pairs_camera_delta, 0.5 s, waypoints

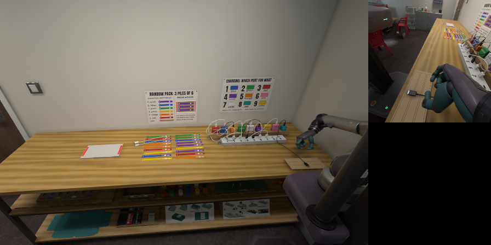R 782 182 1104, -3 100 2, -100 -4 6, 15, tips 17 26 107, 17 69 108, 7 43 74, -10 40 66, -22 39 60. Base. Camera 823, 0 -85 -52

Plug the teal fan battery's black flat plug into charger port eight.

position x=+4 y=+62 z=-11 rotation rx=+0.1 ry=-5.7 rz=-3.7 grip=+1 thumb thumb_x=+0 thumb_y=-1 thumb_z=-1 index index_x=+0 index_y=+1 index_z=+0 middle middle_x=+0 middle_y=+0 middle_z=+0 ring ring_x=+0 ring_y=+0 ring_z=+0 little little_x=+0 little_y=+0 little_z=+0 | base forward=+0 left=+0 turn_left=+0.0
